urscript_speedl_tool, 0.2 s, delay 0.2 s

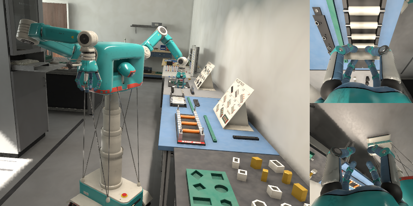R -278 256 1075, 0 100 -1, -2 1 100, 42, tips 0 -28 123, 28 0 123, 0 27 123, -28 0 123. L 237 424 2040, 0 100 1, -74 1 -67, 28, tips 0 21 122, 21 0 122, 0 -21 122, -21 0 122. Base. Camera 559, 2 27 96, 100 -6 0

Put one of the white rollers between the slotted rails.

speedl(in_tool([0.000, 0.000, 0.000, 0.00, 0.00, 0.00]), a=5) # right
rq_move(170) # right
set_thumb([0.000, 0.000, 0.000]) # right
set_index([0.000, 0.000, 0.000]) # right
set_middle([0.000, 0.000, 0.000]) # right
set_ring([0.000, 0.000, 0.000]) # right
speedl(in_tool([0.177, 0.150, 0.002, 0.00, 0.00, 0.00]), a=5) # left
rq_move(227) # left
set_thumb([0.000, 0.008, 0.005]) # left
set_index([0.009, 0.000, 0.005]) # left
set_middle([0.000, 0.000, 0.000]) # left
set_ring([-0.005, 0.000, 0.005]) # left
set_base([0.000, 0.000, 0.00])
